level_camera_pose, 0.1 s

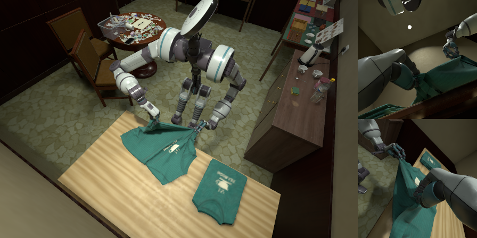R -143 1027 687, -6 99 -9, 86 1 -50, 0, tips 15 58 150, 30 71 156, 5 76 157. L 197 1168 677, -70 0 -71, 0 100 0, 0, tips 13 -46 153, 30 -61 153, 4 -66 155. Base. Camera 2012, 4 83 56, 100 -5 0
R464757422494599491586501450000t500500500i500500500m500500500 L549792419430500429500600500000t500500500i500500500m500500500 B500500500

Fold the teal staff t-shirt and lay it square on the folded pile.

R465757422493599491586501450000t511528486i499471486m501479490 L552792423430500429500600500000t513457480i498520489m502513492
